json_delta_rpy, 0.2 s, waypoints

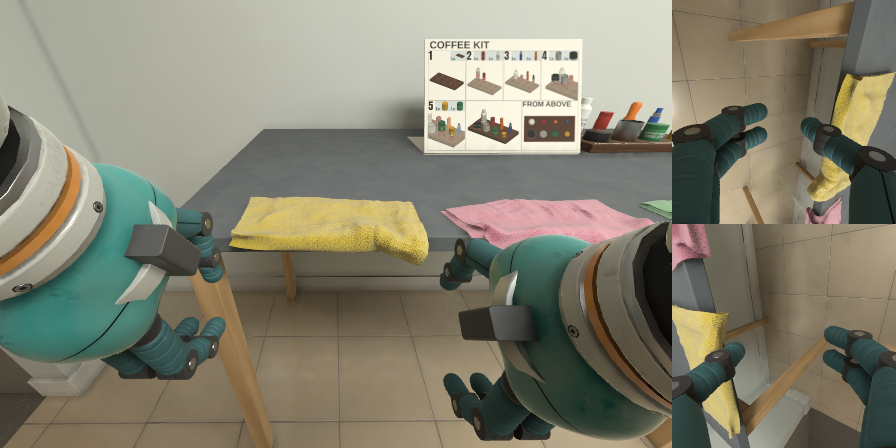R 348 -110 860, 58 1 -81, -81 -1 -58, 69, tips 0 -44 146, 12 43 147, -12 43 147. L 357 114 889, 54 1 -84, 84 1 54, 29, tips 0 24 145, 12 -22 147, -12 -23 146. Base. Head 0 32. Camera 197 1 1062, 85 0 -52, 0 -100 0

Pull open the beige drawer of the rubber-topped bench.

{"right": {"position": {"x": 0.7, "y": -0.6, "z": -0.6}, "rotation": {"roll": 0.1, "pitch": -0.4, "yaw": 0.0}, "grip": 0.54, "thumb": {"thumb_x": 0.0, "thumb_y": 0.6, "thumb_z": 0.0}, "index": {"index_x": 0.0, "index_y": 0.4, "index_z": 0.0}, "middle": {"middle_x": 0.0, "middle_y": 0.5, "middle_z": -0.2}}, "left": {"position": {"x": 0.7, "y": -0.3, "z": -0.4}, "rotation": {"roll": 0.0, "pitch": -0.2, "yaw": -0.1}, "thumb": {"thumb_x": 0.0, "thumb_y": 0.1, "thumb_z": 0.0}, "index": {"index_x": 0.0, "index_y": 0.0, "index_z": 0.1}, "middle": {"middle_x": 0.0, "middle_y": -0.4, "middle_z": 0.4}}, "base": {"forward": -2.9, "left": -12.7, "turn_left": 0.0}, "head": {"pan": 0.2, "tilt": -0.1}}
